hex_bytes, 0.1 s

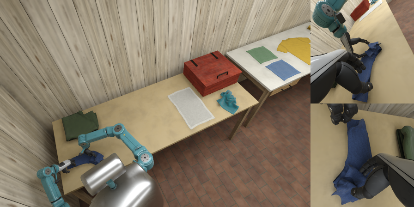R -564 1447 621, 49 84 -23, -76 54 36, 50, tips 15 14 124, 21 79 125, 4 80 125. L -689 1401 500, 4 100 7, -53 8 -85, 40, tips 15 -19 124, 21 -74 126, 4 -74 125. Base. Camera 2299, -3 78 62, 100 4 0

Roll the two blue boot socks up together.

8097DA7B07527FB7E47A080080080080080080080080080080080080080080080095C800800800800800800800800800800800800
